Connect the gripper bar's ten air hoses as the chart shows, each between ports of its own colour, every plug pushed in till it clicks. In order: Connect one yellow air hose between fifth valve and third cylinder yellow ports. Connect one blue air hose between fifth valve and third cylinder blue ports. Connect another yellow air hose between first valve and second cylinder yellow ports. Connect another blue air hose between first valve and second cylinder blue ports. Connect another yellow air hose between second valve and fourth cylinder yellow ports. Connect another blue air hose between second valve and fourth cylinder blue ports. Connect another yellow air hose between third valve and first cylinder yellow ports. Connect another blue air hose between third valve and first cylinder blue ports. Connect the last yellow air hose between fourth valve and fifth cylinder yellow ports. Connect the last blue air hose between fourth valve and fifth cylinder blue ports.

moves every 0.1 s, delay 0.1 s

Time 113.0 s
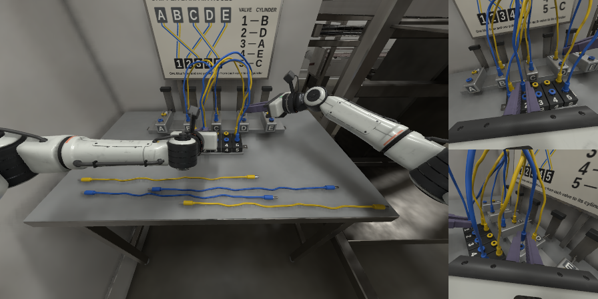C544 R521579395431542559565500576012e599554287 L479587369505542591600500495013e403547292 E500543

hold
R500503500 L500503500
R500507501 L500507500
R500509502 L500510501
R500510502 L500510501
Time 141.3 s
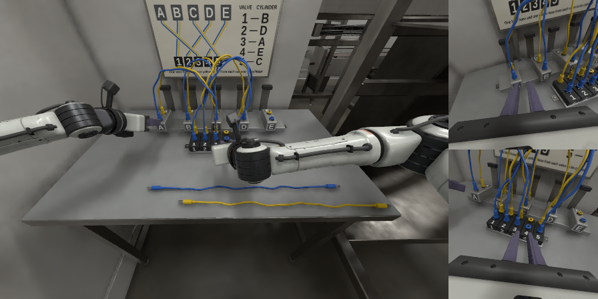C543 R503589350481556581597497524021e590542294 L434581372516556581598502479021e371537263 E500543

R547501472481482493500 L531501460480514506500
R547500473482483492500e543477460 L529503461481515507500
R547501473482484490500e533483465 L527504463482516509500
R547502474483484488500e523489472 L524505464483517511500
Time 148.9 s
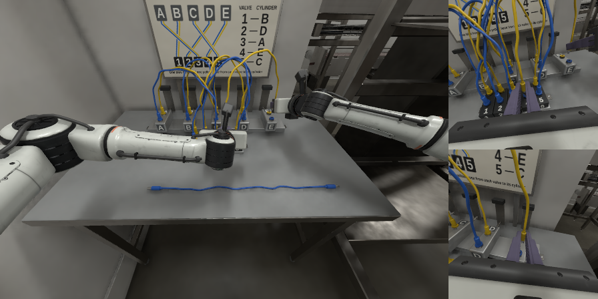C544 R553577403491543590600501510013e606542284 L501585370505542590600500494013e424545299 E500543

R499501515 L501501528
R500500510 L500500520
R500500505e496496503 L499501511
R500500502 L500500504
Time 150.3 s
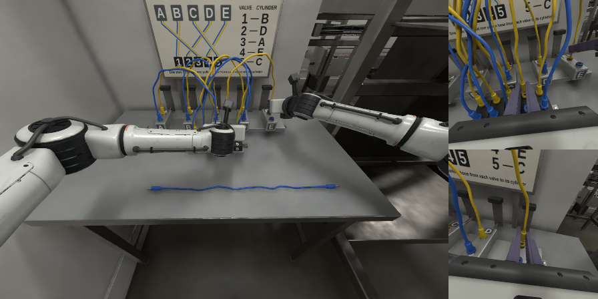C544 R552582408491543590600500510013e602544287 L501590380506542590600500494013e426548300 E500543

R500510500 L500509500
R500513500 L500511500
R500515500 L500514500
R500515499 L500515500
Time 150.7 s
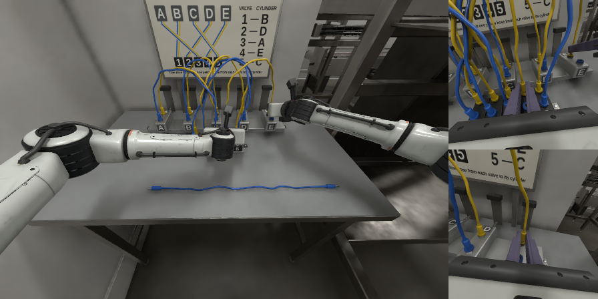C543 R552584409492542591600500509013e601547288 L501593381506541591600500494013e426549300 E500543

R500518500 L500517500
R500519500 L500517501e502502500
L500514501
L500513501
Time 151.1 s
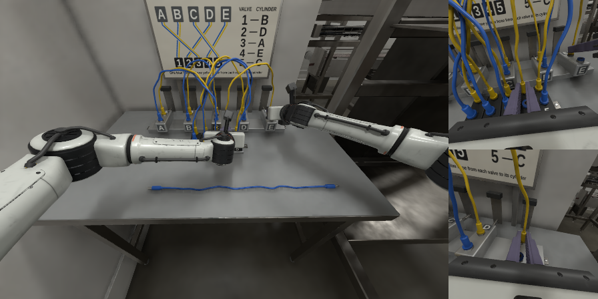C543 R553586409492540591600500509013e601549288 L501595381506539592600500494013e427551300 E500543

R499511500 L499510501
R500507500 L500506501
R500503500 L500502500
R500499500 L500498500
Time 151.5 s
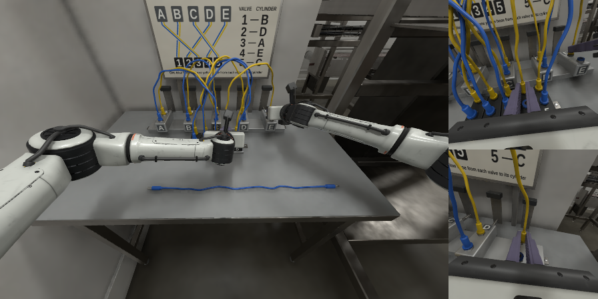C543 R552586409492541591600500509013e601548287 L501594381506541591600500494013e427550300 E500543

R500498499 L500497500
hold
hold
R500498499500500500515 L500497500500500500514
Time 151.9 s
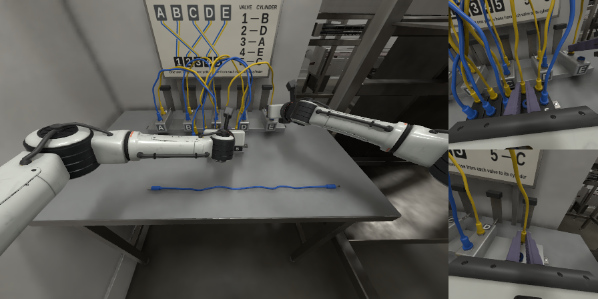C544 R552586408492542590600500509013e601547287 L501594380506543590600500494013e426549299 E500543

R500498499500500500508 L500497500501500500508
hold
hold
hold
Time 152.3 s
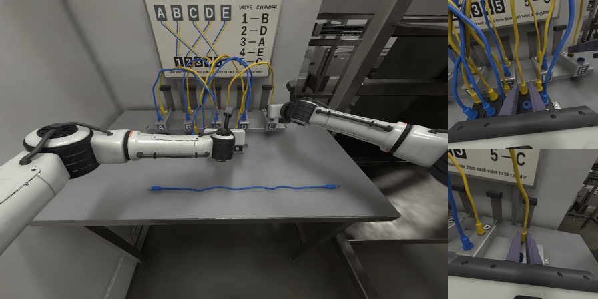C544 R552586408492543590600500509013e601547287 L501593380506542591600500494025e426549299 E500543

L499502500
hold
hold
hold
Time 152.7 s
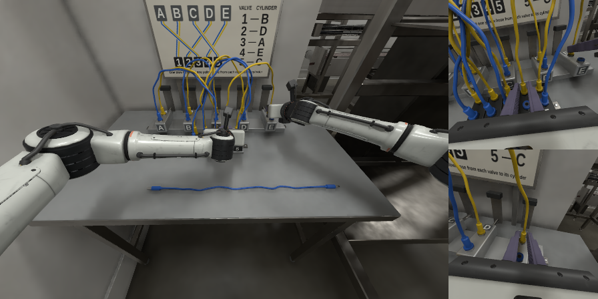C544 R552585408492542590600500509021e602547287 L501594380506542591600500494021e426550299 E500543

R500499498 L500499494
R501498494 L499498487
R501496488 L499497477e493497499
R501495483500499500500 L498495469499500500500e492496499
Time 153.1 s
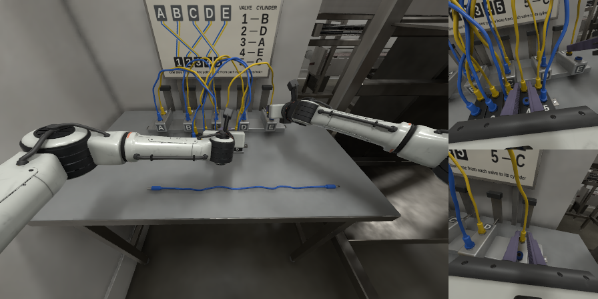C544 R553585406492542590600500509021e603547286 L501593376506542590600500494021e425550299 E500543

R503494478498498499500e517491487 L497494462498501500500e491494499
R503494473496497499500e518486487 L495494459496502501500
R504495469493495498500 L491494462492504502500
R505497465488493497500 L489496466487507503500
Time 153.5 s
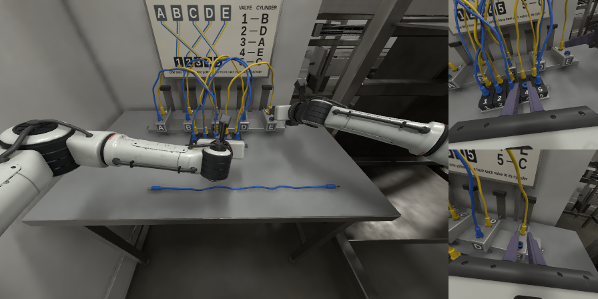C543 R554582394489548587599499514021e612541279 L498590357509548587599500489021e418546298 E500543

R506498461484491496500 L486497471483511505500
R506500458481489495500e509488490 L483498474480513506500e467475488
R506501458479487494500e511479485 L482498476478514506500
R506502457479486494500e506476490 L483498476478515506500
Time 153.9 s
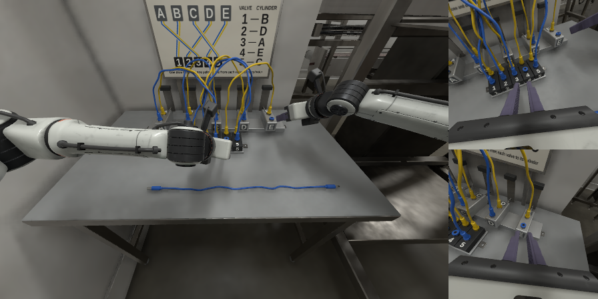C543 R556582378482567572596497527021e617536274 L492589347517568571596503473021e407540295 E500543

R508502458480486493500e505485491 L482499477479515507500
R508505460481484492500 L481499478481516508500
R510506463483482490500 L480502479483517510500
R510507464484481489500 L478503480485517511500
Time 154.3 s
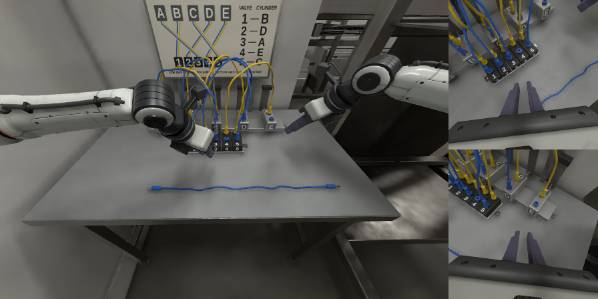C544 R560583360477586545587497549021e620529269 L484589337522588542587503450021e397532289 E500543

R512508465485481488500 L477503481486518511500
R512509465485480487500 L477504481486518511500
R512509466485480487500e493493507 L478505482487518512500
R513510468486481487500e493493507 L478505483488518513500
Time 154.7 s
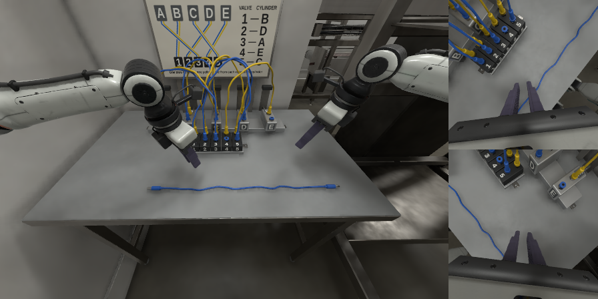C544 R566587342487598516565497576021e619526271 L473591327512598515566503425021e395530287 E500543

R513510471489481486500e492494508 L478505485489519514500
R513510473490481484500 L478506488491519515500
R512510477492481483500 L479507490493519516500
R512510480494480483500 L479508492494519517500
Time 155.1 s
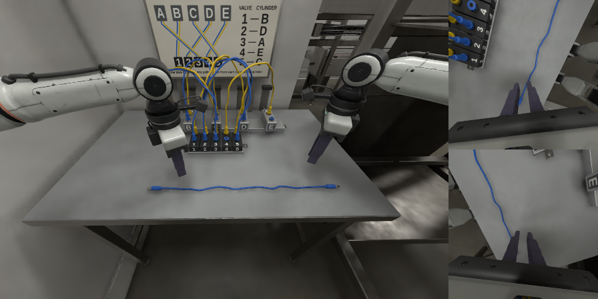C544 R571591332505600501543497590021e616525273 L464593322495600501545503411021e399529289 E500543

R513511480495480483500 L479508493494519517500
R513511481495481483500 L480508494495519517500e516489506
R511510483495483485500 L483507495496517515500e517484505
R508508486496486487500 L486505495496515513500e513485503
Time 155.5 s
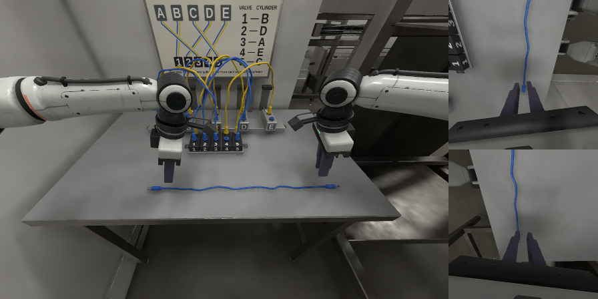C544 R576596323531595498514497599021e614524276 L455596319469595498516503401021e405526292 E500543

R506506490497490491500 L489504496497511509500e511488502
R504504493498493494500 L493503498499506506500e508491501
L497501499
L499500500500501500500
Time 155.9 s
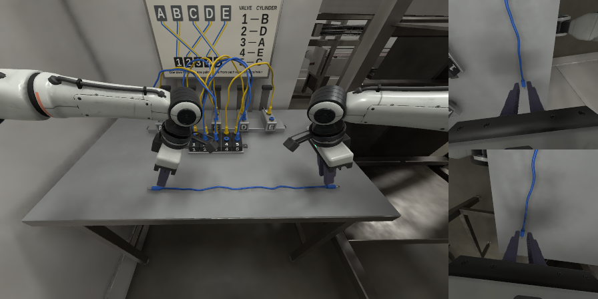C544 R579598319543590500499500600021e612524277 L451598317457590500501500400021e410521293 E500543

hold
hold
L501500500
hold
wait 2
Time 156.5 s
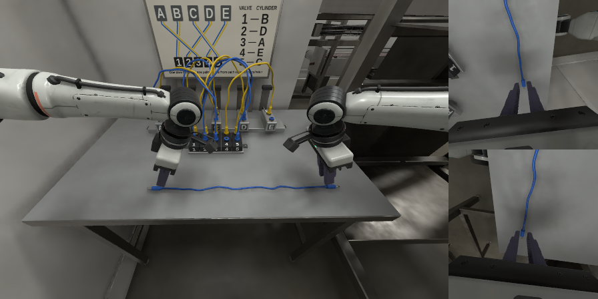C544 R579598319542591500499500600021e612524277 L451598317458591500501500400021e410521293 E500543

R504504499 L496504500
R509509499 L492509500
R513514499 L488514500
R516517500 L485517500
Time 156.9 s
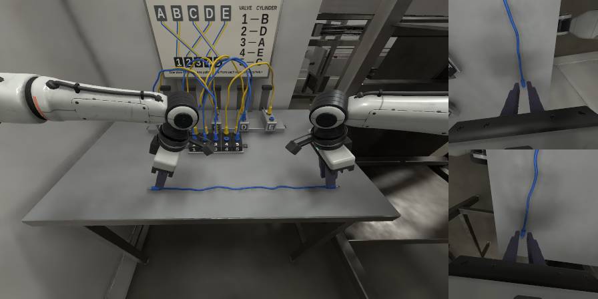C544 R582602319542591500499500600021e614526276 L448602317458591500501500400021e407523293 E500543

R513517500 L487517500499501500500
R508515500 L492515500
R505511500 L495511500
R503508500 L497508500
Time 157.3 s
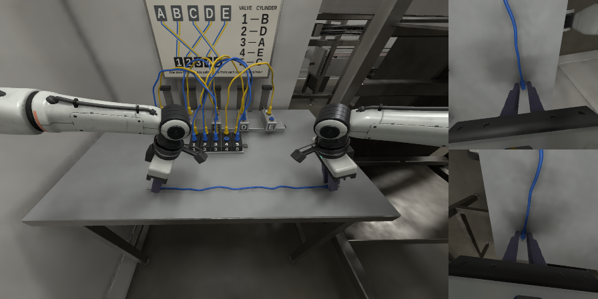C544 R586608318542591500499501600021e616528274 L444608317458591499500499400021e405525292 E500543

L499504500
R501501500
hold
R500500500500500500487 L500500500500500500487
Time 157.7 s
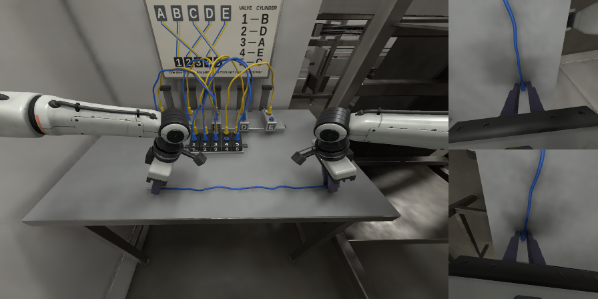C544 R587609318542591500499500600021e616529274 L443609317458591499500499400021e404527292 E500543

hold
hold
hold
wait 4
R499495500501500502500e501494497 L501495501501499499500
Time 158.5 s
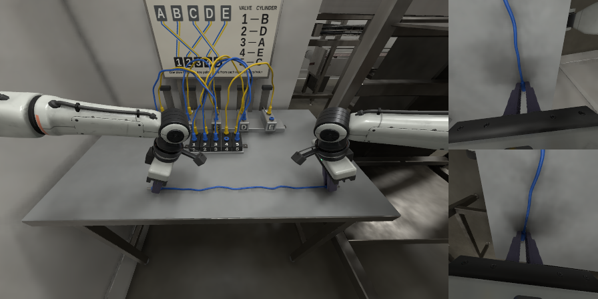C544 R587609318542591500499500600013e616529274 L443609317458591499500499400013e404527292 E500543

R499489501501501504500e505493493 L501489502501499496500
R498483504501502508500 L502482503501498492500
R498478507501504512500 L504478504502496488500
R497476509502507516500 L507477507503492484500
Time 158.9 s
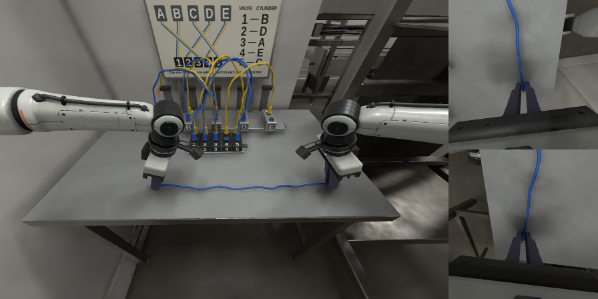C544 R586604320534594501502499600013e620527269 L444604319466594500503501400013e398524288 E500543

R496477512504510519500 L509477509504489481500e475495481
R495479515505512520500 L510479510505486480500e475498480
R495480515505513521500 L511480511505485479500e476502480
R495481515505513521500 L512482511505485479500
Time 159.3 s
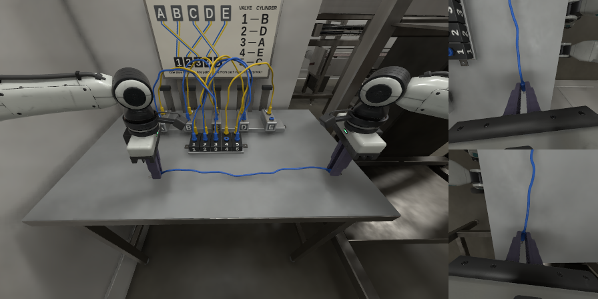C543 R585595325510600502516496599013e624527263 L447595322490599503519504402013e390523282 E500543

R495482516505513521500 L513482511506484479500
R494483519505514520500 L513483512507484480500
R493484522506516519500 L514485514507484481500
R492487526508518517500 L515487516508483484500
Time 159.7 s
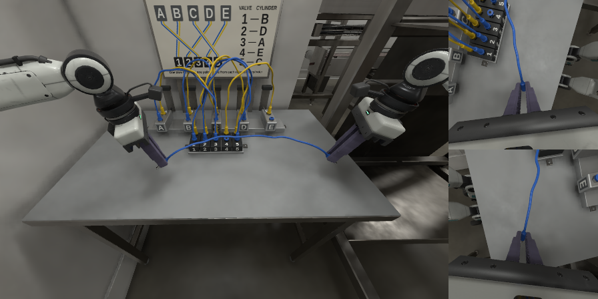C543 R583587332479597511537497593013e628529257 L453587327520597513543503410013e380526273 E500543

R491489531510519515500 L516488518510482486500
R489491535511520513500e503500493 L518490519511482487500
R489492537511521512500e501500498 L518492520512482488500
R488492538512521511500 L519493521512481489500
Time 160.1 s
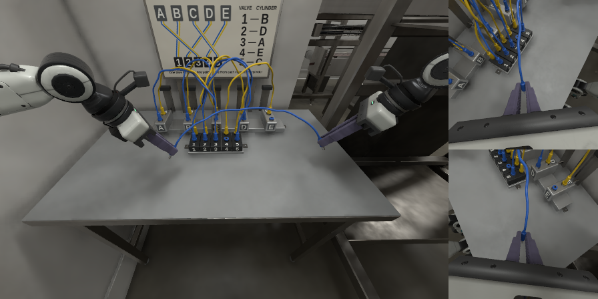C543 R578581345463587533563497578013e629531254 L460581335535587534567502425013e376528268 E500543

R488493538512521511500 L521492521512481489500
R488493538513520511500 L524493521513482489500
R487494537515519510500 L528494521515483490500e516505521
R484494535517517509500 L533495520516484491500e527507530
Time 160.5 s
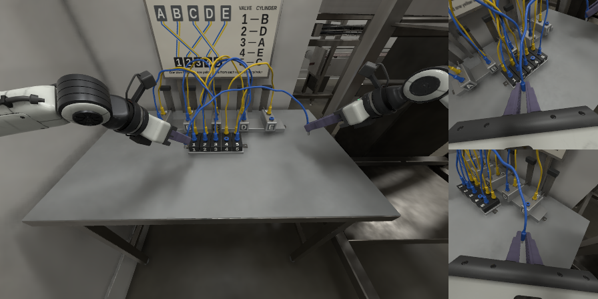C543 R573578365465570562587498550013e629533255 L471578345534570562587501451013e381530275 E500543

R483494532517514508500 L537496520517485492500
R480496527515513506500 L537501518515485493500
R476498522512513504500 L536506516513485495500
R473499521510513503500 L534510516510485497500
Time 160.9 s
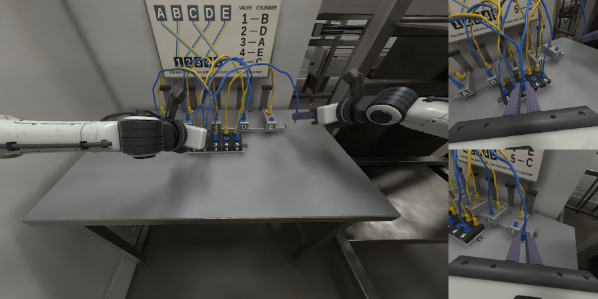C544 R566576377474552581595499532013e627535260 L485577353526552581595500469013e394535287 E500543

R473501523507513502500e476511534 L531515519506486498500e558516525
R477503525504511502500 L524517522503489499500
R483503526502507501500 L515513525502493500500
R490504523500503500500 L508508523
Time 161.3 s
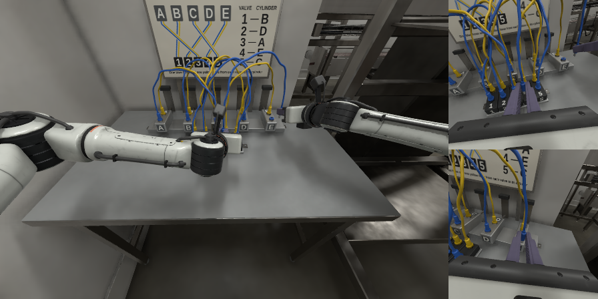C544 R555576387488543590599500513013e617540274 L499583361510543590599499490013e418543298 E500543

R495502517 L503505517
R498501510 L500502511499500500500
L499500505
L499500501500500500500
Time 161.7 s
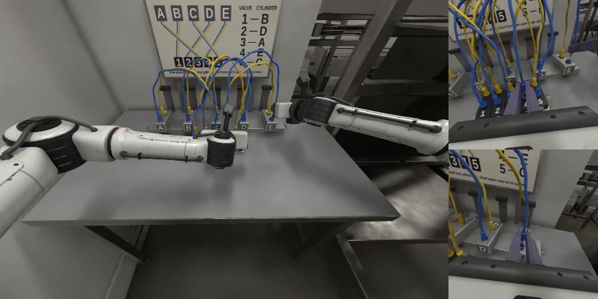C544 R552577395490543590599501511013e611541280 L502586369507543590600499493013e423546299 E500543

hold
L500500500
hold
hold
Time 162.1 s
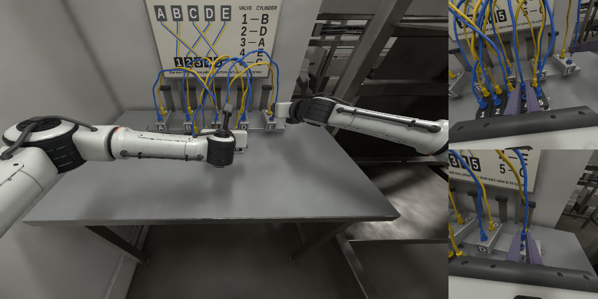C544 R552577395490543590599501511013e611541280 L501586369507543590600499492013e423546299 E500543

R500500500
hold
hold
hold
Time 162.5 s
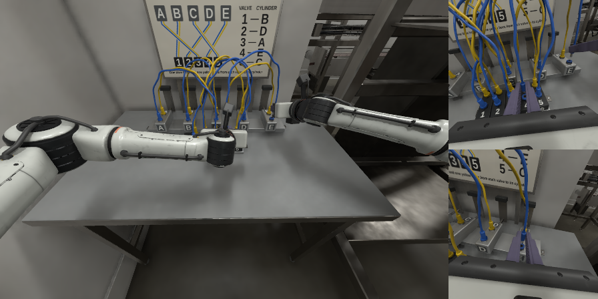C544 R552578395490543590599500511013e611541280 L501586369507543590600499492013e423546299 E500543

hold
hold
hold
R500503500 L500503501
R500507501 L500507501
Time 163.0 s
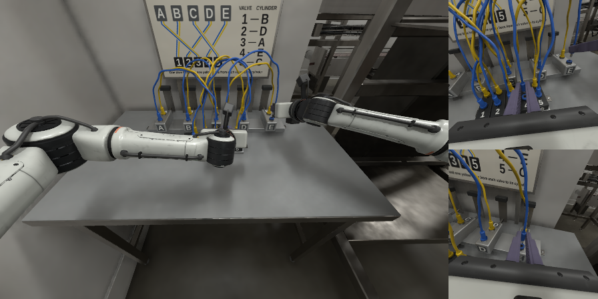C544 R552578395490543590599500511013e611542280 L501586369507543590600499492013e423546299 E500543

R500510501 L500510501
R500510501 L499510501e501502500
R500509500 L500509500
R500509500 L500508500
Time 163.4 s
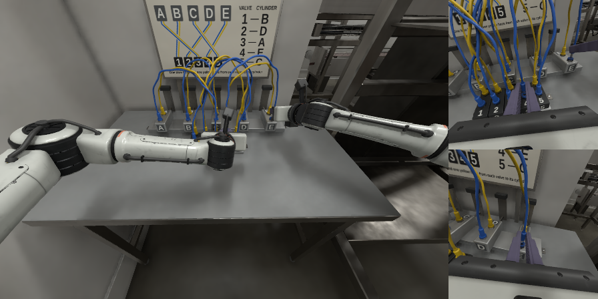C544 R553582396490543590599500511013e610544281 L501590370507542590600499492013e423547299 E500543

R500509500 L500510500
R500512499 L500511500
R500515499e499502501 L500514500
R500516499 L500515500
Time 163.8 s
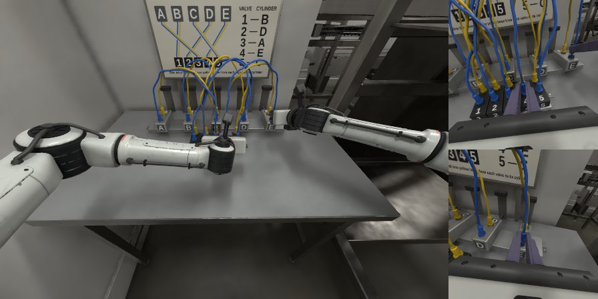C543 R553585396490541591599500511013e610546281 L501593370507541591600499493013e424550299 E500543

R500517500 L500516500
R500518500 L500517500
R500515500 L500514500
L500513500
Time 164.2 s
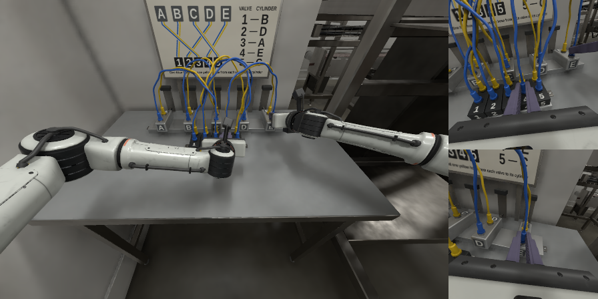C543 R553586396490540591599500511013e610547282 L501594370507540592600499493013e424551300 E500543

R500510500 L500510500
R500506500 L500506500e501494501
R500502500 L500502500e500492501
R500498500 L500498500e498496500
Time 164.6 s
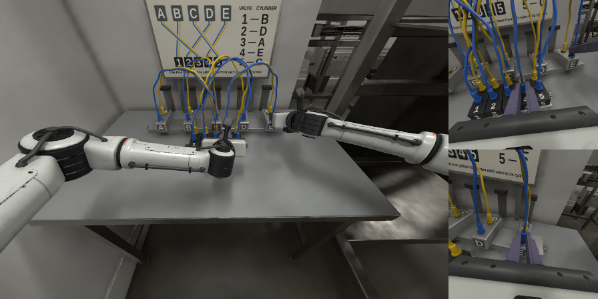C543 R553586396490541591599500511013e610546281 L501594370507541591600499493013e424549299 E500543

R500497499 L500497500e499498500
hold
hold
R500497499501500500514 L500497500501500500514
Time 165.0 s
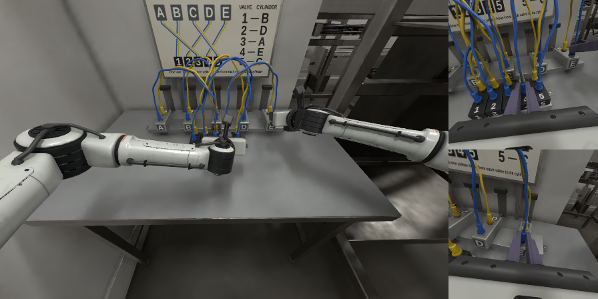C544 R553586395490543590599500511013e610545281 L501594369507543590600499492013e424549299 E500543

R500497499501500500508 L500497500501500500508
hold
hold
hold
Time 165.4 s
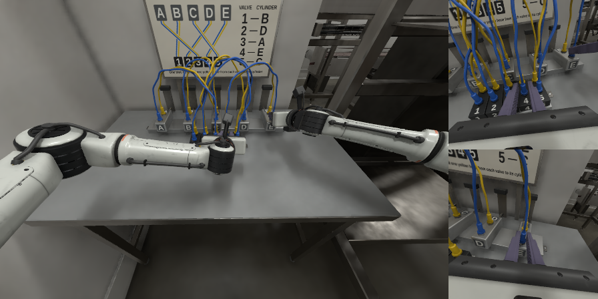C543 R553585396490542590599500511027e610545281 L501593370507542590600499492021e424549299 E500543

hold
hold
hold
R500499495 L500499494
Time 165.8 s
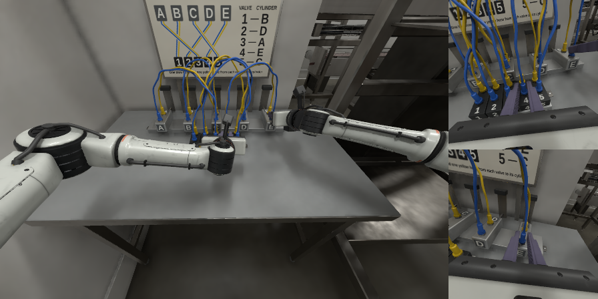C543 R553585395490542590599500511021e610545281 L501593370507542590600499492021e424549299 E500543

R501498489 L498497488
R503495480498499499500 L494495481499501501500
R503494473497498498500 L489494476497503502500
R503495469494495496500 L478493475494506503500e470483493
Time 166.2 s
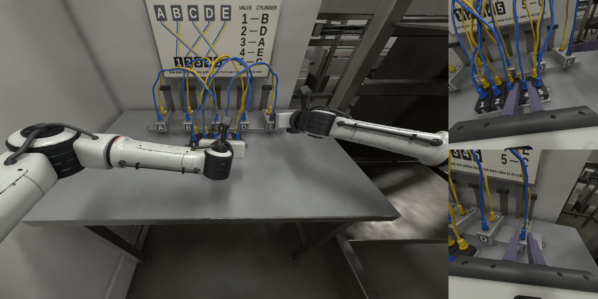C544 R553584389490544589599500512021e613544278 L499592363508544590600500491021e421549298 E500543

R502498468490491494500 L466494478490508505500
R502501470486488492500 L454496484486512508500
R502503472483485491500e508472488 L445498490483515509500
R502504473482484491500 L441498492481516509500
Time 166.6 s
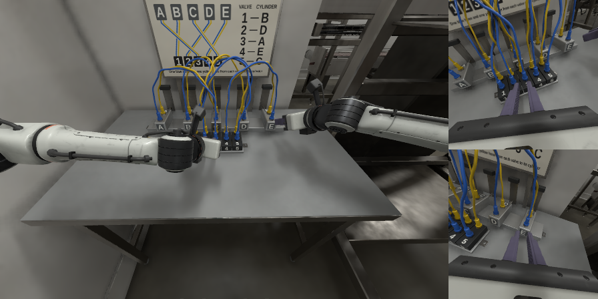C544 R555583373481562576595492530021e620534269 L479589354517562576596508472021e395537288 E500543

R502504474482484491500 L441498492481516509500
R502505474481483490500 L441498493482516509500
R502504474481483490500 L441497494482517509500
R501504473482483490500 L440497494481517509500
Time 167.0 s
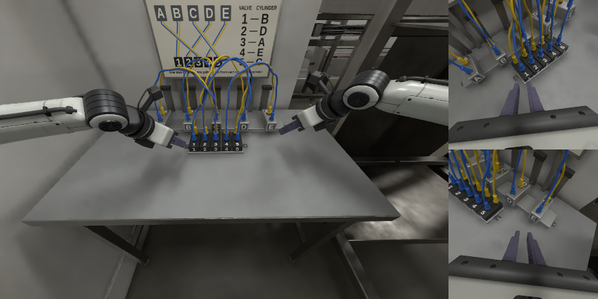C543 R555585362475583550583491555021e620528270 L453589351524583551584509447021e377530271 E500543

R501505474482484491500 L442498493481516509500
R501503477484486492500 L449498493483515508500e499493497
R502502481486488492500 L456499494486513507500
R502502486490491494500 L468499495490509506500
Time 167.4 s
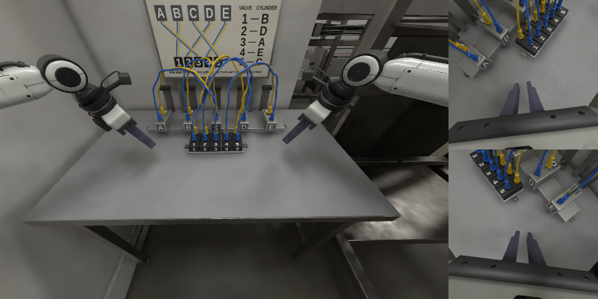C543 R556587351479595523568497574021e615525275 L430587348522595524569502428021e376528268 E500543

R501502491494494497500 L480500497493506505500
L491500499
R500501499499500499500
L499501500
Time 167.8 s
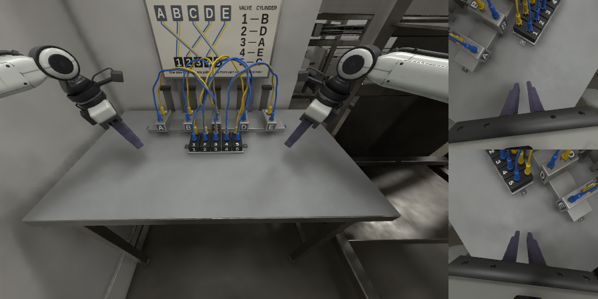C544 R556587349480597517564500577021e613525276 L425587348520597517565500424021e377527270 E500543

hold
hold
hold
hold
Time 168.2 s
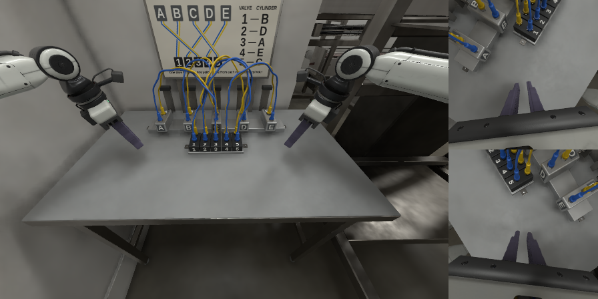C544 R556587349481597517564500577021e613525277 L424587348519597517565500424021e377528270 E500543

hold
hold
hold
hold
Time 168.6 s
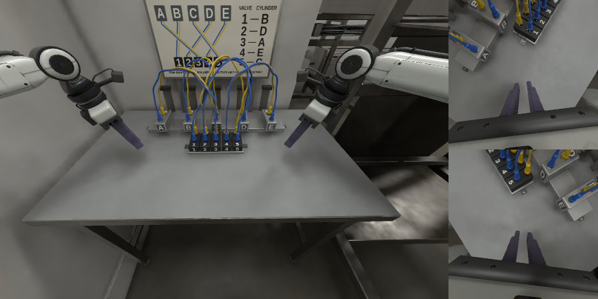C544 R556587349481597517564499577021e613525277 L424587348519597517565500424021e377528270 E500543

done
